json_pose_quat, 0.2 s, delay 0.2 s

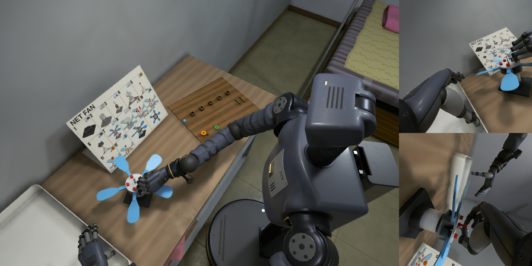R 603 -18 146, 90 -19 -40, 24 97 8, 2, tips 18 34 106, 18 57 108, 7 44 67, -10 42 59, -22 40 54. L 668 213 151, 16 -54 -82, -67 55 -50, 96, tips 15 12 123, 21 -106 124, 4 -106 125, -13 -107 122, -28 -104 102. Base. Camera 358 361 1088, 2 -57 -82, -99 -11 5
{"right": {"position": [0.603, -0.018, 0.146], "rotation": [0.549, 0.122, 0.826, -0.035], "gripper": 0.002, "thumb": [0.018, 0.034, 0.106], "index": [0.018, 0.057, 0.108], "middle": [0.007, 0.044, 0.067], "ring": [-0.010, 0.042, 0.059], "little": [-0.022, 0.040, 0.054]}, "left": {"position": [0.668, 0.213, 0.151], "rotation": [0.030, 0.368, -0.881, 0.296], "gripper": 0.096, "thumb": [0.015, 0.012, 0.123], "index": [0.021, -0.106, 0.124], "middle": [0.004, -0.106, 0.125], "ring": [-0.013, -0.107, 0.122], "little": [-0.028, -0.104, 0.102]}, "base": [0.000, 0.000, 0.000]}

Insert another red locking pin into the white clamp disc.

{"right": {"position": [0.601, -0.017, 0.146], "rotation": [0.547, 0.119, 0.828, -0.041], "gripper": 0.000, "thumb": [0.019, 0.036, 0.105], "index": [0.019, 0.055, 0.107], "little": [-0.021, 0.040, 0.054]}}
